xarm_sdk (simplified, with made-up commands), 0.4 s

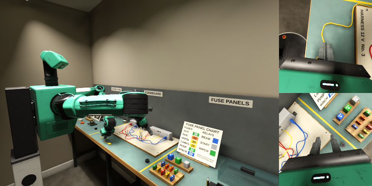R 533 -407 167, 42 -33 -85, -62 -78 -1, 31. L 420 37 27, 5 61 -79, 100 -8 0, 2. Base. Camera -134 -1051 563, 66 74 -13, 74 -67 -3
right.set_servo_cartesian([533.4, -407.5, 166.7, -179.4, -32.3, -38.9])
right.set_gripper_position(238)
left.set_servo_cartesian([420.4, 37.2, 27.0, 179.8, -38.1, 85.6])
left.set_gripper_position(17)
base.move(0.0, 0.0, 0.0)

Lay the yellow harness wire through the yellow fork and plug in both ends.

right.set_servo_cartesian([533.4, -407.4, 166.7, -179.5, -32.3, -38.9])
left.set_servo_cartesian([420.5, 37.8, 27.4, 179.9, -38.1, 85.5])
left.set_gripper_position(0)
